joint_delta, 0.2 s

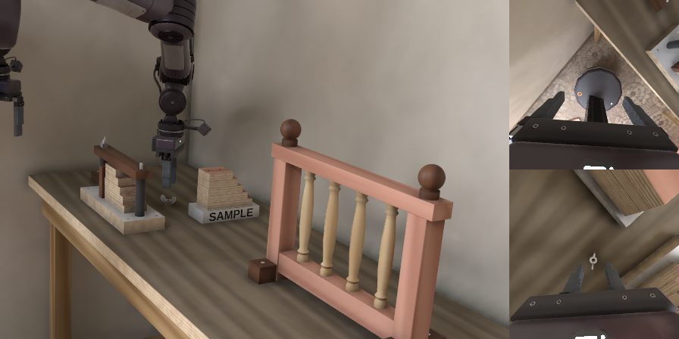R joints 72 24 -106 61 -61 -4 13, 538 -181 62, 0 0 -100, -91 -42 0, 40. L joints -32 2 -12 137 -18 -106 42, 272 144 179, 0 -1 -100, 24 -97 1, 110. Torso joints 859. Base. Camera -825 -1274 540, 83 51 -24, 54 -84 7

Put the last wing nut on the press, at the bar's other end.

R479477493455520507483500 B500500500
